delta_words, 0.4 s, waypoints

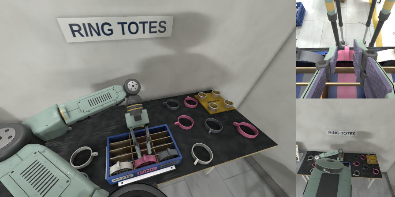R -16 420 197, 23 62 -75, -97 5 -25, 26. Base. Head -13 40. Camera 550, 0 64 77, 100 0 0

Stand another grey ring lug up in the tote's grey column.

R right 61 up 34 away 27 tipaway 16 cw 10 tipleft 2 B500500500
